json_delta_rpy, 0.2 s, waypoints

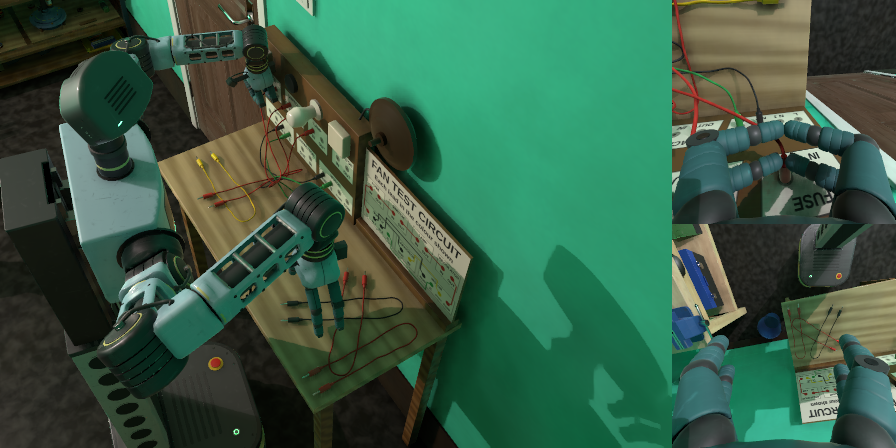R 312 -354 437, 0 0 -100, 0 100 0, 112, tips 19 -66 131, 19 66 131, -19 66 131, -19 -66 131. L 457 487 171, 6 19 -98, -14 97 18, 0, tips 19 7 109, 19 -7 108, -19 -9 109, -19 9 109. Base. Camera 103 -936 1382, 25 59 -77, 93 -37 2

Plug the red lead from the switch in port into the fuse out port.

{"right": {"position": {"x": 2.4, "y": 0.4, "z": -0.5}, "rotation": {"roll": 0.0, "pitch": 0.2, "yaw": 0.0}}, "left": {"position": {"x": -1.5, "y": -0.9, "z": 0.5}, "rotation": {"roll": -0.1, "pitch": 0.9, "yaw": -0.2}, "grip": 0.19, "thumb": {"thumb_x": 0.0, "thumb_y": 13.0, "thumb_z": 0.0}, "index": {"index_x": 0.0, "index_y": -13.0, "index_z": 0.0}, "middle": {"middle_x": 0.0, "middle_y": -11.0, "middle_z": 0.0}, "ring": {"ring_x": 0.0, "ring_y": 11.0, "ring_z": 0.0}}, "base": {"forward": 0.1, "left": 0.0, "turn_left": 0.0}}
